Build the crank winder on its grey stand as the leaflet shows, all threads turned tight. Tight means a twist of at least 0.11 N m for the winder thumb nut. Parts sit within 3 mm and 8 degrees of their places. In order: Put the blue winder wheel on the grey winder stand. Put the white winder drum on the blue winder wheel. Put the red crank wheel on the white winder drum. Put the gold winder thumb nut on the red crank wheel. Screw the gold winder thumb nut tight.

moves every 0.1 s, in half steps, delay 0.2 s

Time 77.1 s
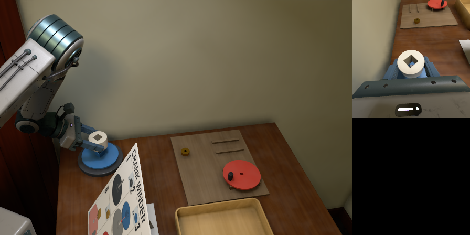C541 R448711461580557521525501403057e439603425

R501514499e507516502
R499506499
R500502500
hold
hold
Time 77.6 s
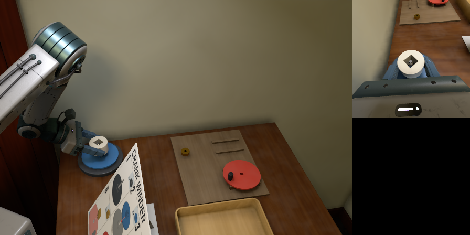C541 R448715461580557521525501403057e440606426

hold
R500502500
R500504500
R500508500
R500510500
R499510499
R500510500
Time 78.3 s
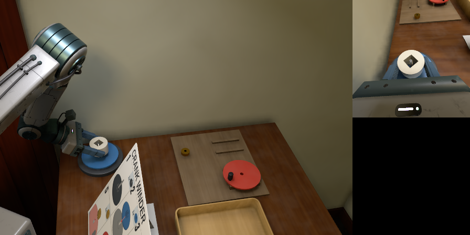C541 R448717461580557521525501403057e440608427

R500510500
R500510500
R500510500500498500500
R500510500
hold
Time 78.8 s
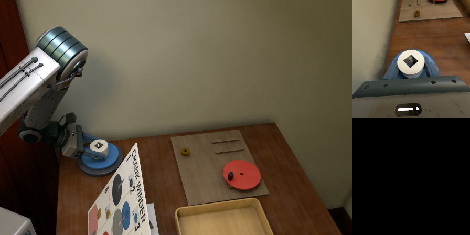C541 R448719461580557521525501403057e440610428

hold
hold
R499500499500500500525
hold
R500500500
hold
